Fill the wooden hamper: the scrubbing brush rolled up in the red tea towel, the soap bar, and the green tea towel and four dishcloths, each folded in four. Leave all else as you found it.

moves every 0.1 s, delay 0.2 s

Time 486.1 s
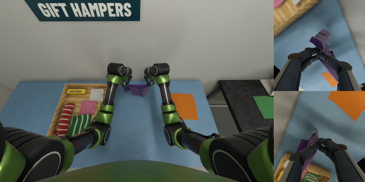C560 R522678368500600500561500421000t500493646i512505648m488504647e549649273 L482678367500600500560501580000t500506642i512493644m488492644e452649273 E500560

R500518484 L500518483
R500519480501500501500 L500519480502500499500
R500519478502500501500 L500519478502500499500
R500519477503500501500 L500520477503500498500
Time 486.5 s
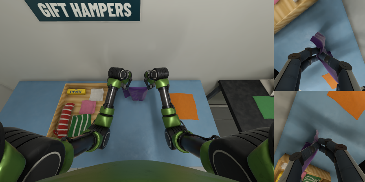C560 R522685364500600500561500421000t500493646i512505648m488504647e550651268 L482684364500600500559500580000t500506642i512493644m488492644e451651268 E500560

R500520476503500501500 L500520476
R500521475503500502500 L500521475502500498500
R500521475502499502500 L500521475502501498500
R501522474502499503500 L500522474502501497500
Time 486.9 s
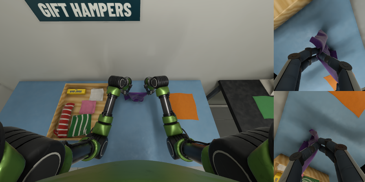C560 R522692357499600503561503421000t500493646i512505648m488504647e552653258 L482691357501600503559497580000t500506642i512493644m488492644e449653259 E500560

R501522473502499503500 L500522473502501497500
R501523471502499503500 L500523471502501497500
R500523471502499502500 L500523471502501497500
R500523471502499503500 L499523471502501497500
